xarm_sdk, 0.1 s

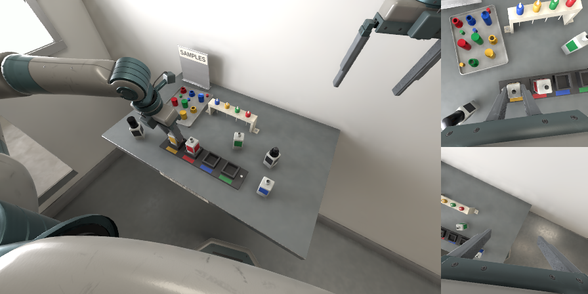R 583 -242 268, 0 0 -100, 0 -100 0, 128. L 467 271 57, 23 -7 -97, -28 -96 0, 34. Base. Camera 126 18 535, 56 14 -81, 25 -97 0
right.set_servo_cartesian([583.4, -241.6, 268.4, 179.9, 0.1, -0.1])
right.set_gripper_position(850)
left.set_servo_cartesian([466.7, 270.8, 57.5, -180.0, -13.8, -16.5])
left.set_gripper_position(228)
base.move(0.0, 0.0, 0.0)

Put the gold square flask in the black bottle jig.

right.set_servo_cartesian([583.5, -241.4, 268.4, 179.9, 0.1, -0.1])
left.set_servo_cartesian([466.6, 270.9, 57.6, -180.0, -13.8, -17.0])
left.set_gripper_position(322)
base.move(0.0, 0.1, 0.0)
